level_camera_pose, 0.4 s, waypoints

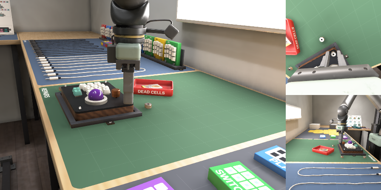R -26 191 528, 0 100 0, 1 0 -100, 24. Base. Camera 235, 1 34 94, 100 -3 0
R494548382500600500501500400024 B500500500

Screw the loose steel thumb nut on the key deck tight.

R494548382500600500560500420024
